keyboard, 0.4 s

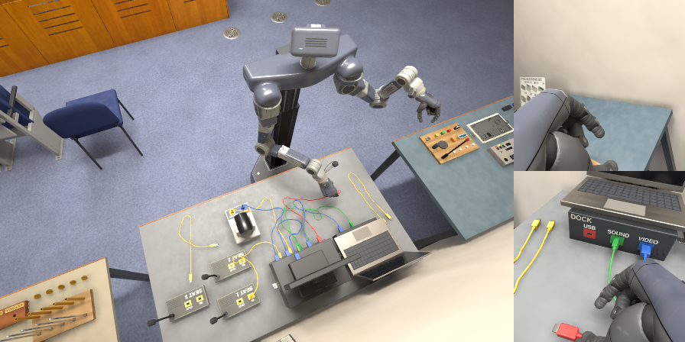R 446 1396 533, 47 87 17, 34 1 -94, 17, tips 15 25 124, 15 70 125, 6 43 74, -10 41 66, -22 39 60. L 798 1000 736, 20 88 -43, -90 34 29, 17, tips 15 -24 124, 16 -69 125, 6 -44 74, -10 -40 66, -21 -39 59. Base. Camera 1477, 0 90 43, 100 0 0

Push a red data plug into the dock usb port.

R> d3 f17 w4 q2
